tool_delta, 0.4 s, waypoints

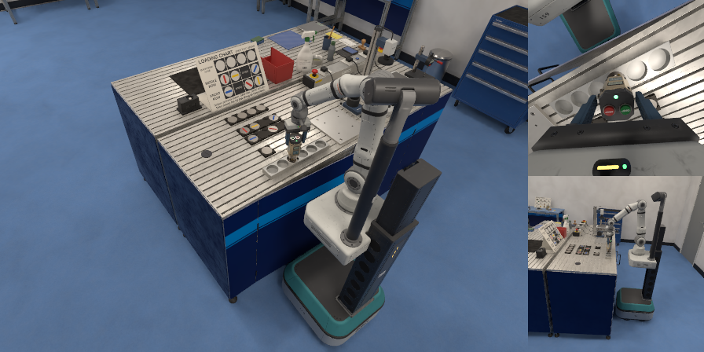R 183 1032 1222, -1 100 0, -97 0 -26, 70. Base. Camera 2071, 2 72 69, 100 -3 0

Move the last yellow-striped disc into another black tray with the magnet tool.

R501500499500500500444 B500500500
